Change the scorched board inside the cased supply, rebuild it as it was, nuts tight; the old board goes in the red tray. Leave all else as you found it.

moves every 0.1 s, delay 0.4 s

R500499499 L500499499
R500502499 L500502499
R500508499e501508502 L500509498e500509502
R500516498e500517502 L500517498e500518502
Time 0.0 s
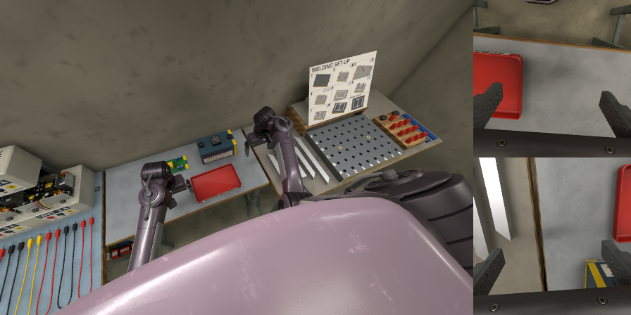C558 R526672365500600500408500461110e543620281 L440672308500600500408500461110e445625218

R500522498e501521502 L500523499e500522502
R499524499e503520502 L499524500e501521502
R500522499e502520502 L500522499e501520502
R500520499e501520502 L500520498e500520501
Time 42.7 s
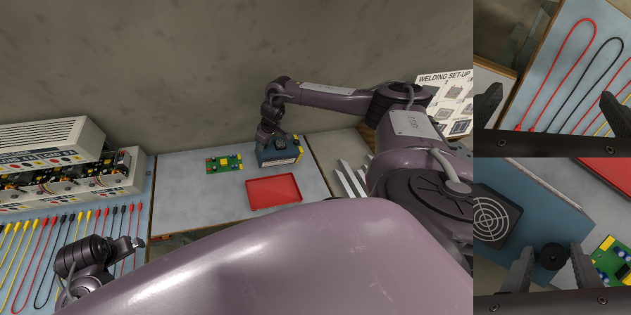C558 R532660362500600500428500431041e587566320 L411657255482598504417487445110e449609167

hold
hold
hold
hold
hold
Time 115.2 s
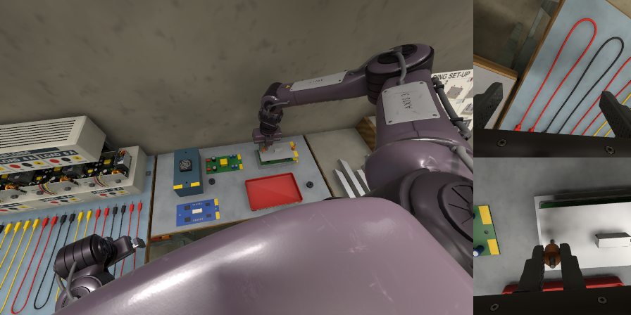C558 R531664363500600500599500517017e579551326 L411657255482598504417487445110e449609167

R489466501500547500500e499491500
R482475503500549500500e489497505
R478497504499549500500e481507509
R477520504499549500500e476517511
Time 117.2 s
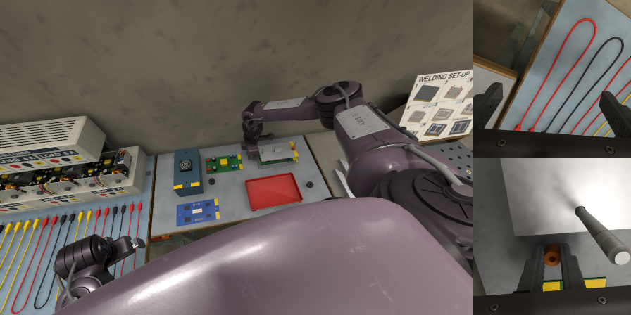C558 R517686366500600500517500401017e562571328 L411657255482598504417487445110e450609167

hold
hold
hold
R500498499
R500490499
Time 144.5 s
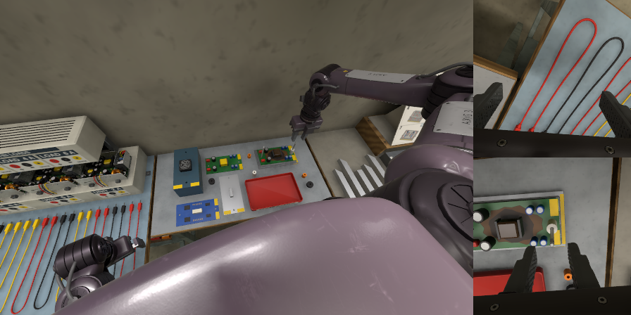C558 R569654368500600500599500517035e602551311 L411657255482598504417487445110e449609167

R499524499
R500533498
R500536499
R500533498
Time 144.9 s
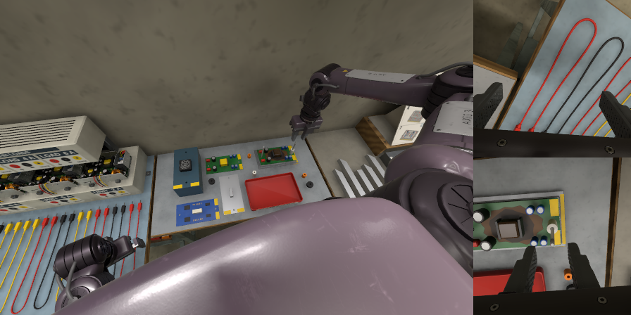C558 R568654369500600500599500517035e602551311 L410657255482598504417487445110e449609168

R500527498
R500519499
R499512499
R499506499
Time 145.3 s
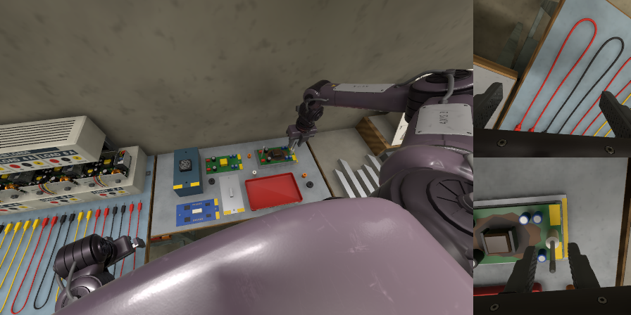C558 R568669368500600499599500517035e598556314 L411657255482598504417487445110e449609167

hold
hold
hold
R500498499500500500476
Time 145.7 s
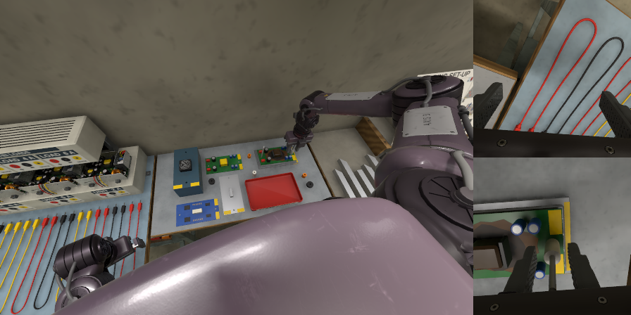C558 R568677368500600500599500517035e595560316 L411657255482598504417487445110e449609167

hold
hold
hold
R499499498
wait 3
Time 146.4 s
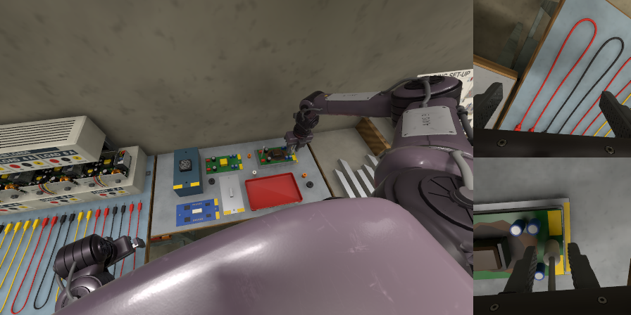C558 R569677369500600500599500517035e594560317 L411657255482598504417487445110e449609167

R500493499
R500484499501500500490
R499475499
R499471498e507486497
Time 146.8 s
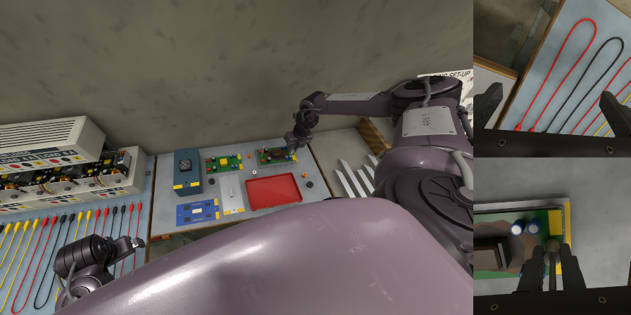C558 R569677368500600500599500517017e594560317 L411657255482598504417487445110e449609167

R499470498
R499470499
R499470499
R500470499
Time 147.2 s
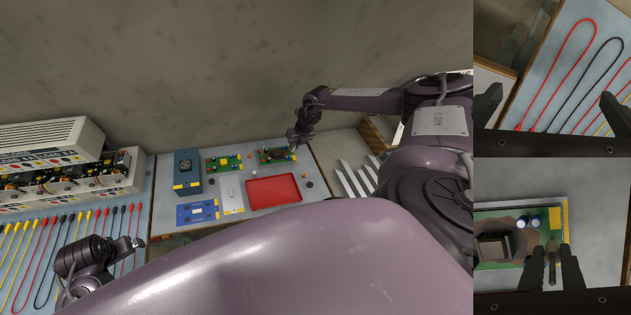C558 R568670368500600501599500517017e597558315 L410657255482598504417487445110e449609167

R500467498
R501461495
R505460488
R510466477499500499500
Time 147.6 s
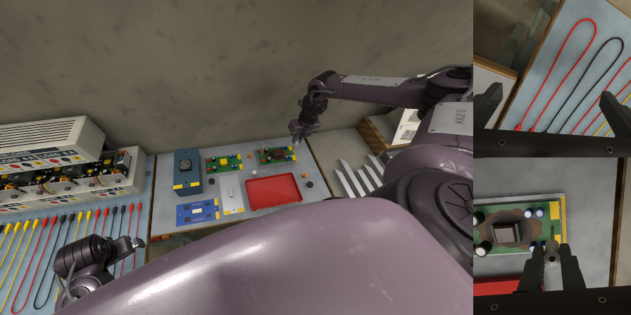C558 R568657368500600501599500517017e601552312 L410657255482598503417487445110e449609167

R514484468
R516508465
R514529470
R510541478
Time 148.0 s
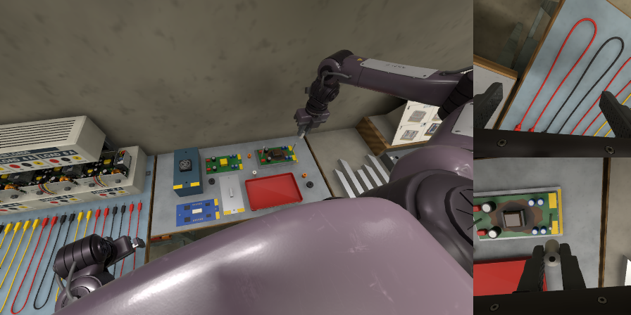C558 R570641365500600501599500517017e606549306 L411657255482598503417487445110e449609167

R506546485
R503547491
R502547493
R501545495e488506517
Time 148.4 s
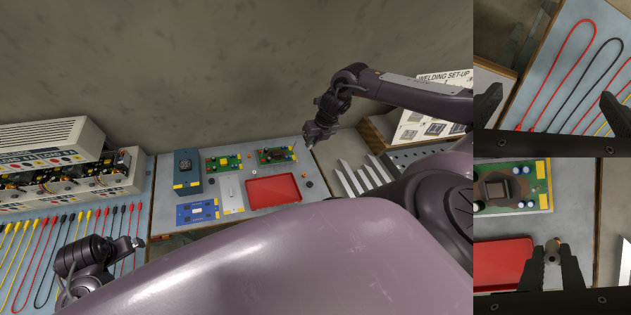C558 R576647352500600500599500517017e614550297 L410657255482598504417487445110e449609168

R501540497
R500532499
R500523498
R499514498
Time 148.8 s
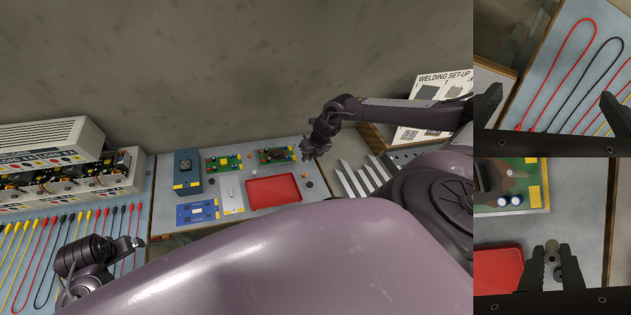C558 R578668348501600499599499517017e612553299 L410657255482598504417487445110e449609168

R499508499
hold
R500499499
hold
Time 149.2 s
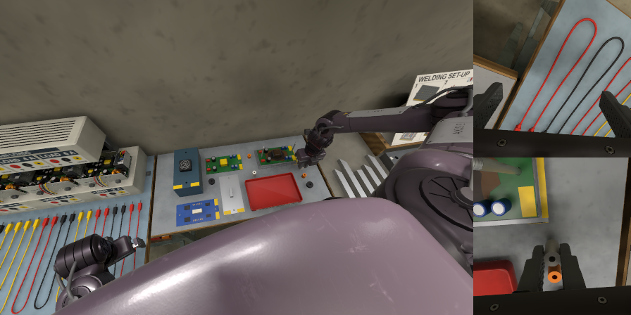C558 R578682348500600500599500517017e607557305 L410657255482598504417487445110e449609168

hold
hold
R500499499500500500530
hold
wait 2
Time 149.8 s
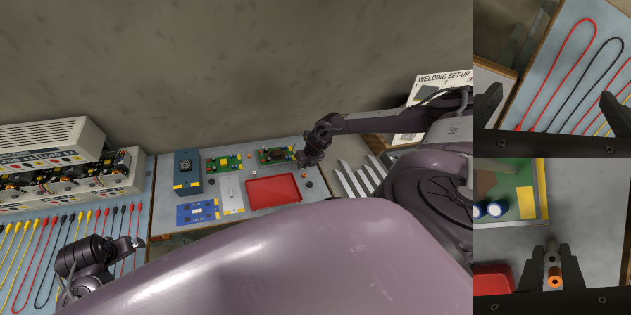C558 R578683348500600500599500517017e606558306 L410657255482598504417487445110e449609168

hold
hold
R499498499
R499490499
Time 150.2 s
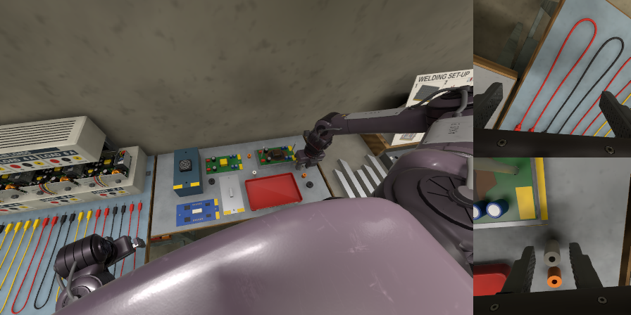C558 R578683348500600500599500517045e606558306 L410657255482598504417487445110e449609168

R499479499501502500500
R499466499501510500500
R499455499500518500500
R499450499500522500500
R498450499500524500500
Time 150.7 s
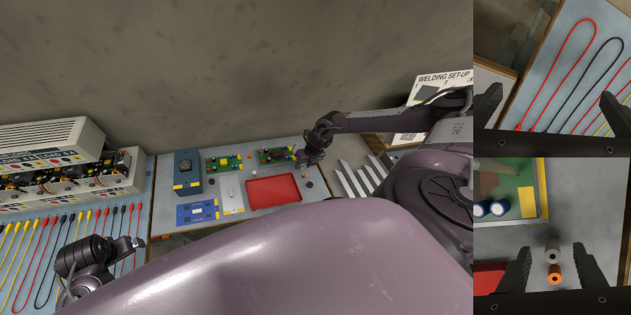C558 R578680348500600500599500517047e606557306 L410657255482598503417487445110e449609167

R497451500499524500500
R496451501499523500500
R494450502500523500500
R492453503500523500500
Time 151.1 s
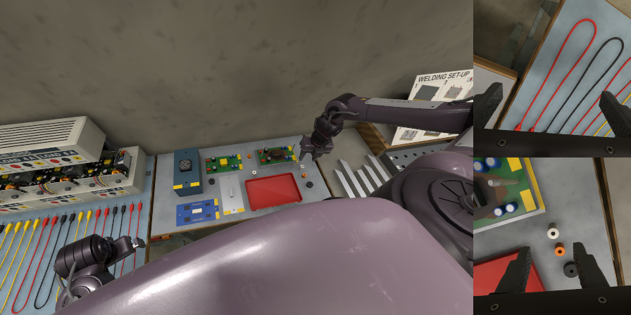C558 R578661348500600501599500490047e613553297 L410657255482598504417487445110e449609168

R493467502499516500500
R495483501499508500500
R495490501500505500500
R495491502500505500500
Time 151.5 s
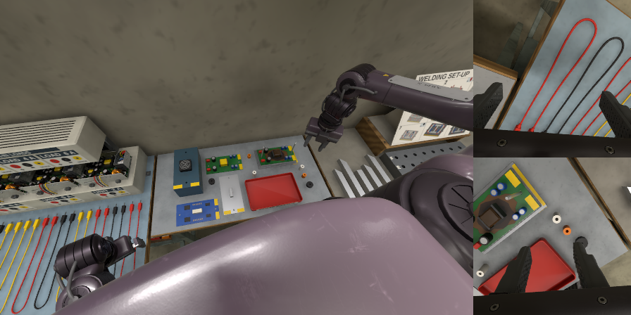C558 R576640350500600501590501456047e616551292 L410657255482598503417487445110e449609168

R495491501500505500500e497498505
R495490501500505500500e498497505
R495489501500505500500e497486505 Le500500501
R496490501500505500500e496484504
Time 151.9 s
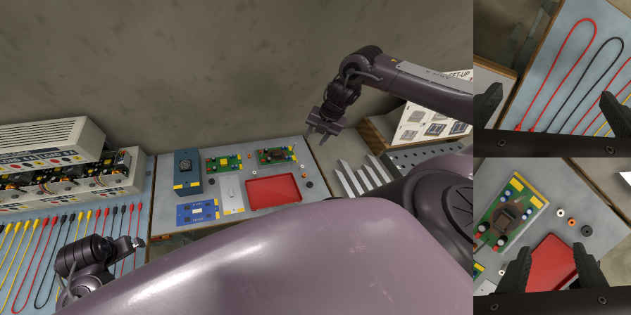C558 R574632351500600500583500444047e616550292 L410657255482598503417487445110e449609168

R497487502500506499500
R492487506500511499500
R479493514500519499500
R468507519500522500500e475481531
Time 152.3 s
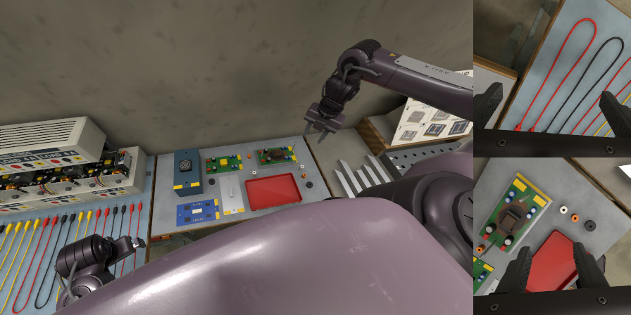C558 R572630352500600500579500439047e615549294 L410658255482598504417487445110e449609168

R464522519500523500500e472495533
R467531518500523500500e471504532
R473536515501523500500e474509527
R480537510501522501500e480515520
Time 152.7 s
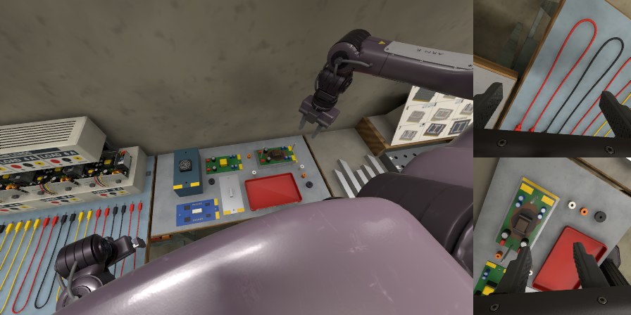C558 R565627357500600500565500424047e611541300 L410657255482598504417487445110e449609168

R488535506501519501500e484518515
R494529502501515500500e489515510
R498521500501510500500
R499512500501505500500
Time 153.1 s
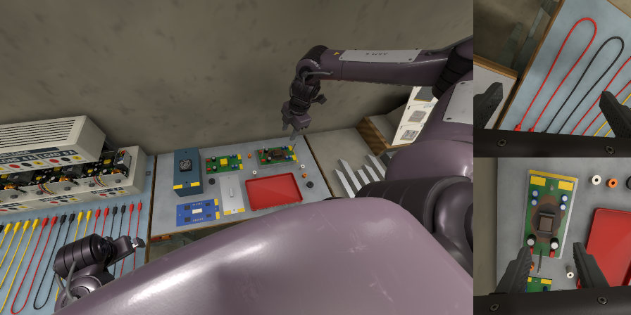C558 R553641364501600500535499406047e599540313 L411657255482598503417487445110e450609167

R499504499500502500500
hold
R500498499
hold
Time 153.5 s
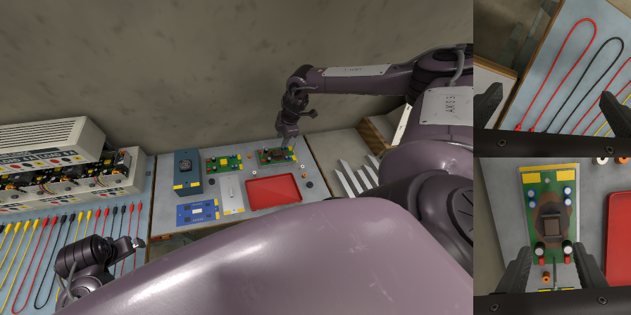C558 R550653365501600500516500401047e594547318 L411657255482598504417487445110e449609167

hold
R500512498
R500526498
R500535499
R499538500
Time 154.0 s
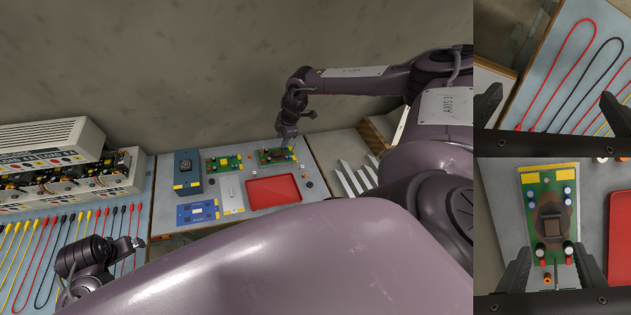C558 R550654366500600500515500401047e593547318 L411657255482598504417487445110e449609167

R499535499
R500530498
R500522498
R499514498
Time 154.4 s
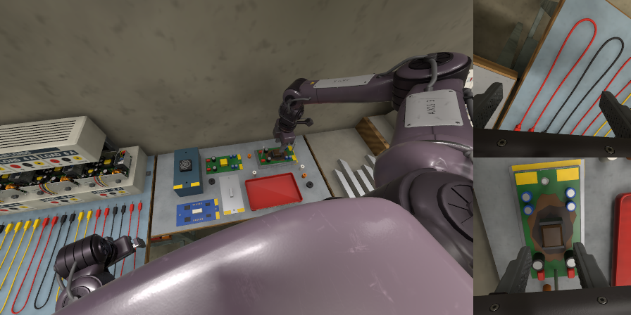C558 R550666366501600500515499401047e590551320 L411657255482598504417487445110e449609168

R499506499
hold
R500499499
hold
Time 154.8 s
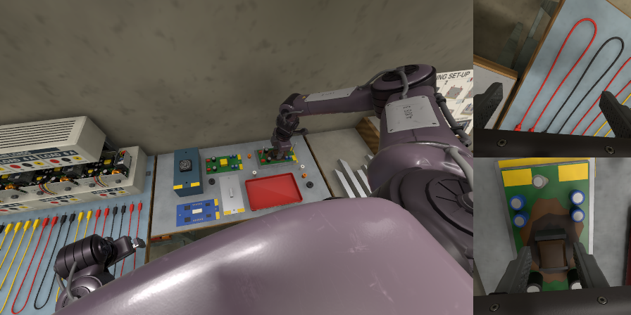C558 R550678365501600500515499401047e585558323 L411657255482598504417487445110e450609167

hold
hold
hold
R501499499
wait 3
R499499498500500500474
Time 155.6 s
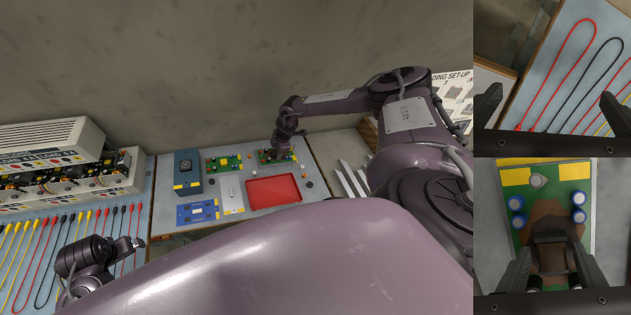C558 R550680365500600500515500401047e585559323 L411657255482598504417487445110e449609167

hold
hold
R500499499
hold
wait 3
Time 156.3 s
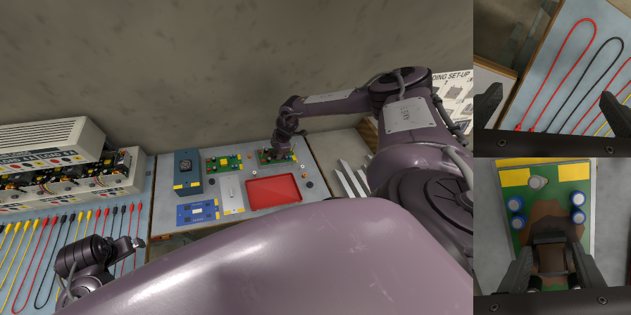C558 R550680365500600500515500401037e585559323 L411657255482598504417487445110e450609167

R500493499
R500483499e504489499
R499474499e507486498
R499469499e509486496
R499468499e509486495
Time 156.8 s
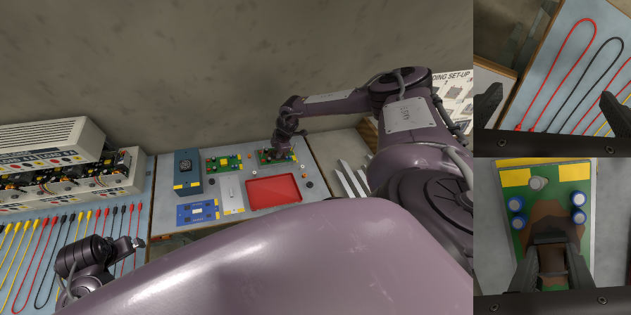C558 R550679365500600500515500401030e585559323 L411657255482598504417487445110e450609167

R500468499e509487494
R500469498500500500500e509487495
R499469499
R499467496
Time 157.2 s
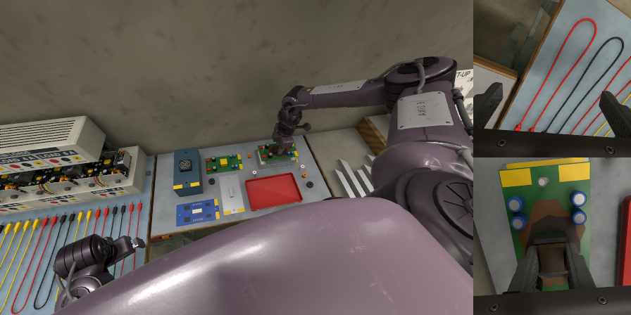C558 R550668365500600500515500401030e588554321 L411657255482598504417487445110e449609167

R498461493
R496464483
R493475469
R492491459500499500500
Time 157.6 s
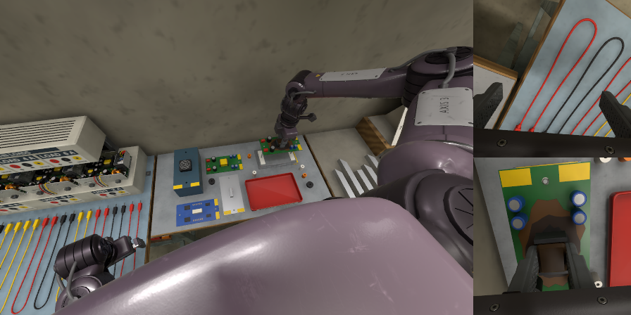C558 R550655365500600500515500401030e593548318 L411657255482598503417487445110e449609167

R491506456
R491515455
R491518456e506504494
R491519456500499500500
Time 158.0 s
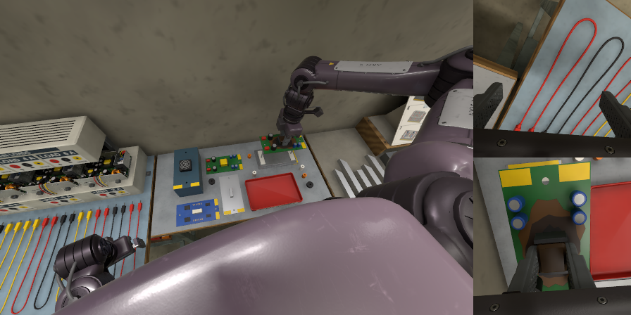C558 R548643356500600500516500401030e599545313 L411657255482598504417487445110e449609167

R491520457
R492525460e500514500
R493531467e495515505
R495533476e491514508
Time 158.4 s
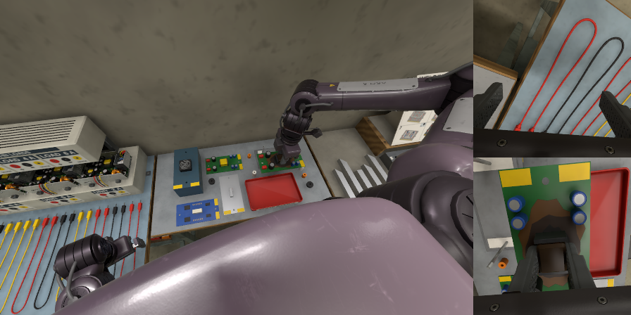C558 R544650337500600500516500401030e604547309 L411657255482598503417487445110e449609168

R497531486500499500500e493514507
R499526492e494513505
R500518496
R500510498
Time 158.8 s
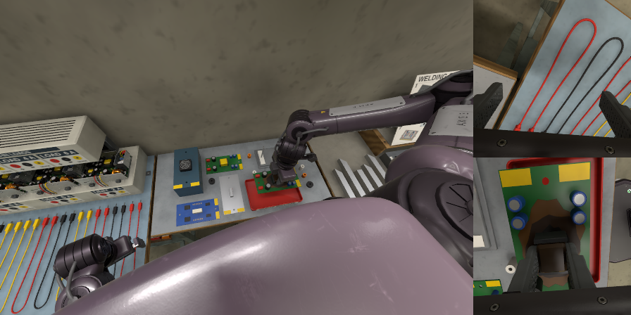C558 R541662322500600500517500401030e603553310 L410657255482598504417487445110e449609168

R500503499
hold
hold
R502507500
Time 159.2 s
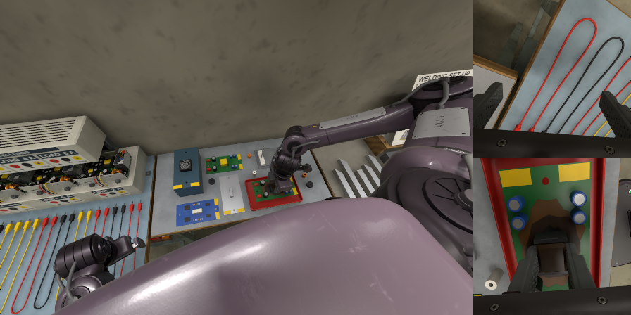C558 R541673319501600500518500402030e600558312 L411657255482598504417487445110e449609168

R504516501
R503518500
R500515499
R500512499
R500509499
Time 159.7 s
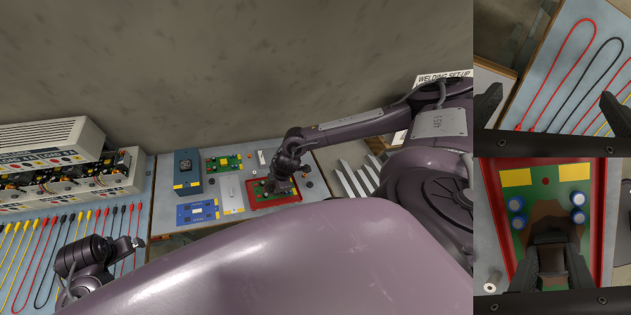C558 R541675319500600500518500402030e599559313 L411657255482598504417487445110e449609168

hold
hold
hold
hold
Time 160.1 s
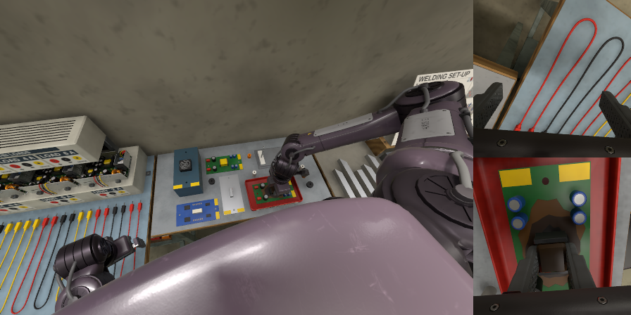C558 R542682319500600500518500402030e597562314 L411657255482598504417487445110e449609168

R500500499500500500532
hold
hold
hold
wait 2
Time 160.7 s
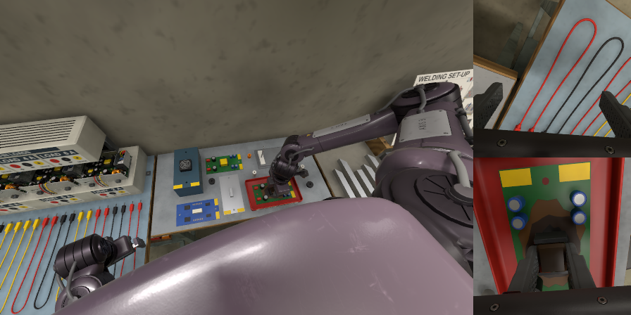C558 R542683320500600500518500402030e596562315 L411657255482598504417487445110e449609168

hold
hold
R500493499
R500483499
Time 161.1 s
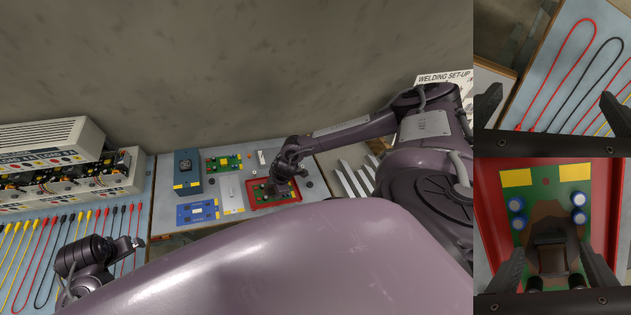C558 R542684319500600500518500402062e596562315 L411657255482598504417487445110e449609168

R497470501500507500500
R492457504500519500500
R483456509500527500500e499486503
R470465517500529500500
R460478524500530500500
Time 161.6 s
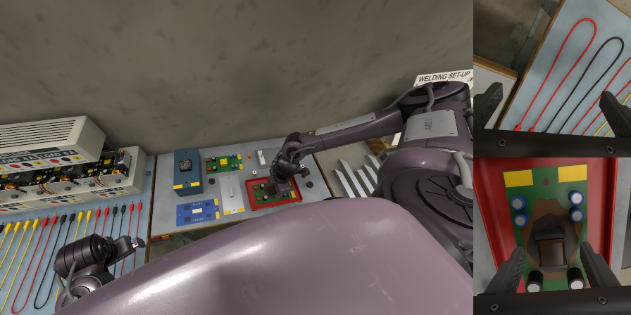C558 R542679319500600500517500401062e598561314 L411657255482598504417487445110e449609168

R455490527500530499500
R454497527500530500500
R454498526500530500500
R455498527500530500500e453504519
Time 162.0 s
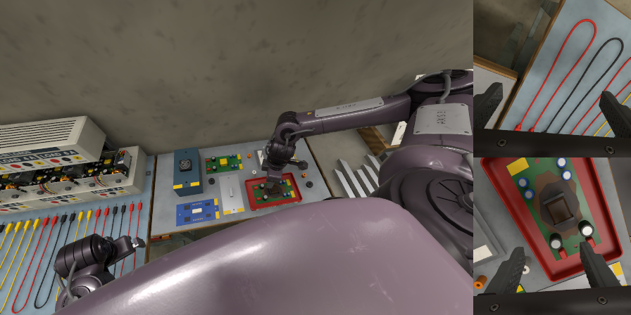C558 R532662326500600500477500403062e597556315 L410657255482598504417487445110e449609168

R454499527500530500500
R454499528501530500500
R454499528501530500500
R460505524501528501500
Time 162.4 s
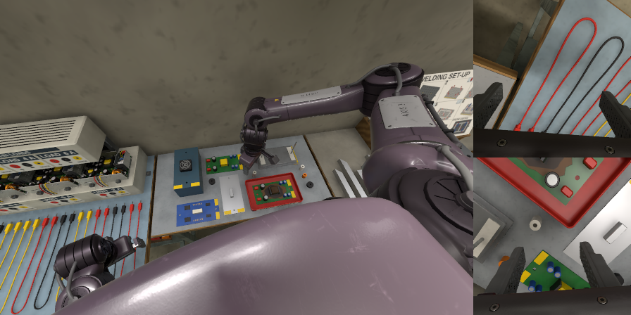C558 R512661338500600500436500423062e580559325 L411657255482598503417487445110e450609167

R469515519501525501500
R481521512500519500500
R491519506500513500500
R498513501501507501500
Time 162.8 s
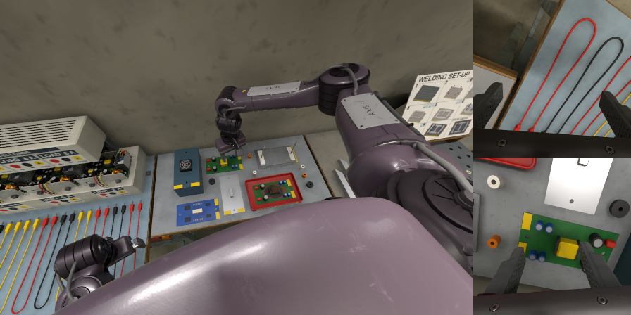C558 R492661350501600500409500459062e559562331 L411657255482598504417487445110e450609167

hold
R502500500
hold
hold
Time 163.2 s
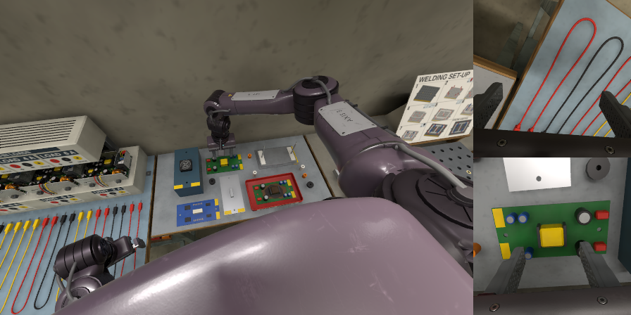C558 R485669355501600499401500484062e547568330 L411657255482598504417487445110e450609167

hold
hold
hold
hold
R501510501500501500500
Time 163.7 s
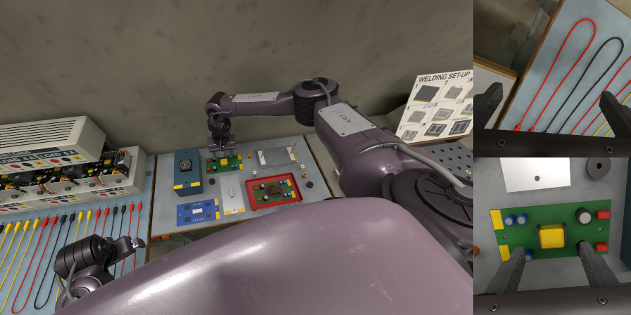C558 R485670355500600500401500484062e547569329 L411657255482598504417487445110e450609167

R500521502
R500526500
R500523500e488510496
R501518499
R501512499
R501507499
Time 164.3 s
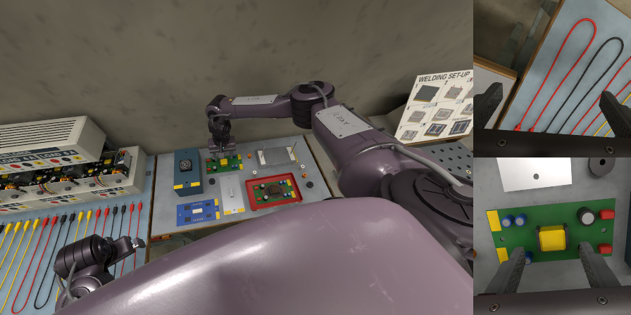C558 R485675356500600500401500485062e545572329 L411657255482598504417487445110e450609167

hold
R501499499
hold
R501499499500500500474
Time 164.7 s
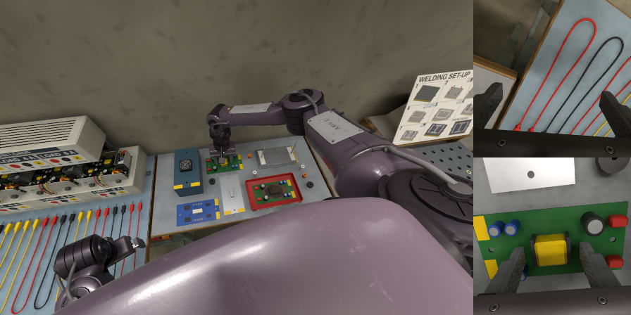C558 R485683356500600500401500485062e542575327 L411657255482598504417487445110e450609167

hold
hold
hold
hold
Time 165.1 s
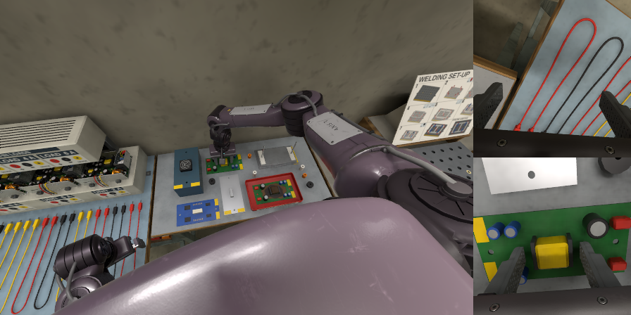C558 R485684356500600500401500485062e542576327 L411657255482598504417487445110e450609167

hold
hold
hold
R500498499
R500493499
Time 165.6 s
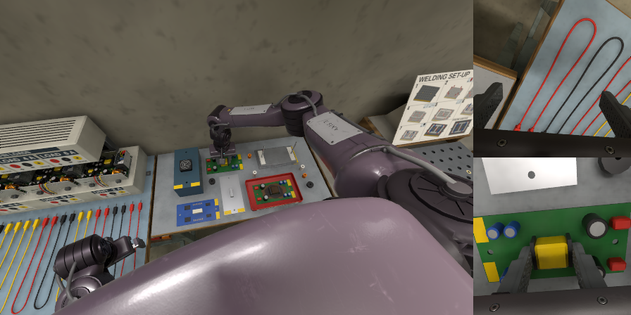C558 R485684356500600500401500485044e542576327 L411657255482598504417487445110e450609167

R501485499
R503471500
R506458500
R512451501e522475508
R520453502e524474507
R528458503
